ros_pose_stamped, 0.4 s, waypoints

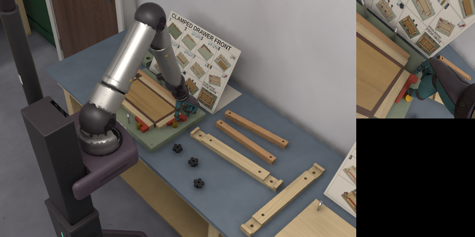R 494 83 55, -26 -1 -97, 96 4 -26, 31, tips 15 16 124, 15 79 125, 7 43 67, -10 41 59, -22 41 53. Base. Camera -438 -948 1440, 47 53 -71, 75 -66 0
pose: {position: {x: 0.4942, y: 0.0831, z: 0.0546}, orientation: {x: -0.685, y: -0.716, z: 0.094, w: 0.091}}
gripper: {position: 0.0305}
thumb: {thumb_x: 0.0150, thumb_y: 0.0155, thumb_z: 0.1243}
index: {index_x: 0.0151, index_y: 0.0787, index_z: 0.1255}
middle: {middle_x: 0.0066, middle_y: 0.0433, middle_z: 0.0672}
ring: {ring_x: -0.0098, ring_y: 0.0410, ring_z: 0.0591}
little: {little_x: -0.0221, little_y: 0.0406, little_z: 0.0529}
base: {forward: 0.0000, left: 0.0000, turn_left: 0.000}

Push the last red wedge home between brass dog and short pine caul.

pose: {position: {x: 0.4883, y: 0.0867, z: 0.0610}, orientation: {x: -0.705, y: -0.676, z: 0.149, w: 0.155}}
gripper: {position: 0.0398}
thumb: {thumb_x: 0.0157, thumb_y: 0.0088, thumb_z: 0.1246}
index: {index_x: 0.0152, index_y: 0.0818, index_z: 0.1253}
middle: {middle_x: 0.0066, middle_y: 0.0435, middle_z: 0.0742}
ring: {ring_x: -0.0098, ring_y: 0.0405, ring_z: 0.0650}
little: {little_x: -0.0215, little_y: 0.0394, little_z: 0.0581}
base: {forward: 0.0000, left: 0.0002, turn_left: 0.000}
